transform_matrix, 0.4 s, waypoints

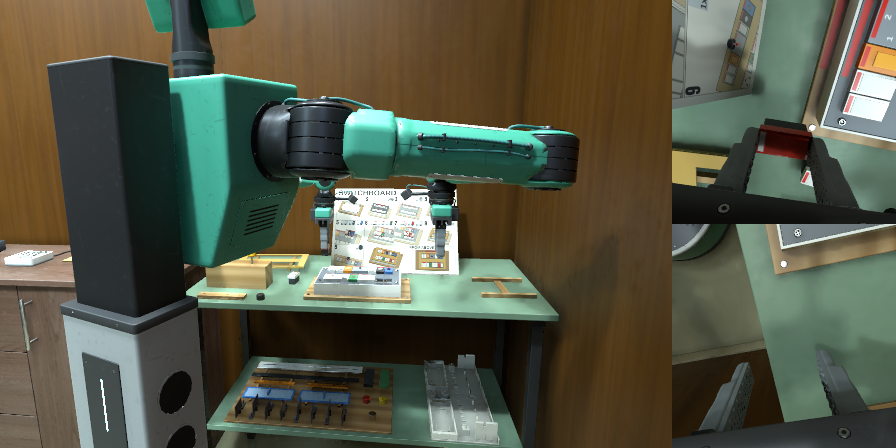R 579 -310 157, -1 0 -100, 94 34 -1, 56. L 663 85 112, 0 1 -100, -92 -38 0, 44. Base. Camera -572 -627 459, 86 47 -20, 47 -88 -2
right matrix: -0.337 0.941 -0.010 0.579 0.941 0.337 0.001 -0.310 0.005 -0.009 -1.000 0.157; gripper: 0.056
left matrix: 0.382 -0.924 0.000 0.663 -0.924 -0.382 0.008 0.085 -0.007 -0.003 -1.000 0.112; gripper: 0.044
base: 0.000 0.000 0.000

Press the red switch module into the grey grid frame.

right matrix: -0.337 0.941 -0.010 0.579 0.941 0.337 0.002 -0.310 0.005 -0.009 -1.000 0.157
left matrix: 0.363 -0.932 0.001 0.611 -0.932 -0.363 0.004 -0.072 -0.003 -0.002 -1.000 0.112; gripper: 0.028
